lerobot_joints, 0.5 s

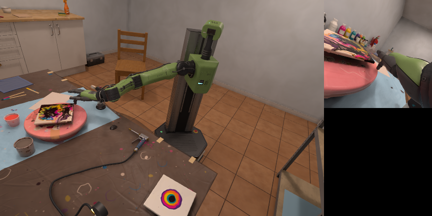R joints 21 71 69 -99 84, 326 -788 821, -16 -42 -89, -42 -79 45, 1, tips 55 103 76, 22 86 125, 4 153 102, -18 145 97. Torso joints 444. Camera 1203 -559 1431, -80 21 -56, 16 98 14
{"j1.pos": 20.9, "j2.pos": 71.4, "j3.pos": 68.5, "j4.pos": -99.4, "j5.pos": 83.6, "grip.pos": 1, "thumb_x.pos": 55.0, "thumb_y.pos": 103.5, "thumb_z.pos": 75.7, "index_x.pos": 22.3, "index_y.pos": 86.0, "index_z.pos": 125.1, "middle_x.pos": 4.2, "middle_y.pos": 153.5, "middle_z.pos": 101.9, "ring_x.pos": -17.7, "ring_y.pos": 145.0, "ring_z.pos": 97.4, "t1.pos": 443.7}

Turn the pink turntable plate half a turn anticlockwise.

{"j1.pos": 20.1, "j2.pos": 68.9, "j3.pos": 83.9, "j4.pos": -104.7, "j5.pos": 80.5, "grip.pos": 1, "thumb_x.pos": 55.8, "thumb_y.pos": 103.3, "thumb_z.pos": 75.5, "index_x.pos": 22.2, "index_y.pos": 85.8, "index_z.pos": 125.1, "middle_x.pos": 4.0, "middle_y.pos": 153.1, "middle_z.pos": 102.1, "ring_x.pos": -17.7, "ring_y.pos": 144.4, "ring_z.pos": 98.2, "t1.pos": 443.7}
